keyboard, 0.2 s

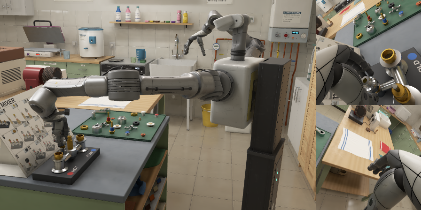R 231 226 1918, 0 100 0, -86 0 52, 104, tips 9 -10 133, 25 112 135, 7 113 135, -11 113 131. L -393 514 1189, 4 100 1, -1 1 -100, 37, tips 14 -24 134, 26 -77 135, 7 -77 135, -11 -43 71. Base. Camera 1464, 0 28 96, 100 -2 0

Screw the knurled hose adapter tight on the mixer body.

L> d1 f1 q21
